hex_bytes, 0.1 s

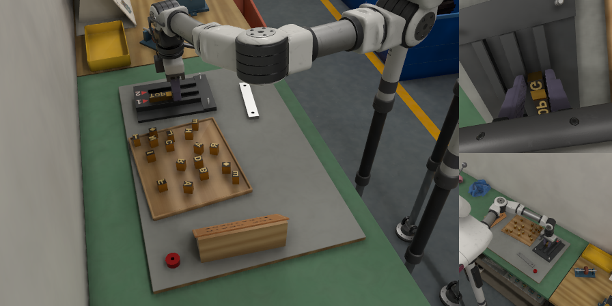R -165 723 1014, -1 100 1, 23 1 -97, 28. Base. Camera 772, -2 68 73, 100 3 0

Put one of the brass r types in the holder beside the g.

80080B7B5800800800BE6800800800
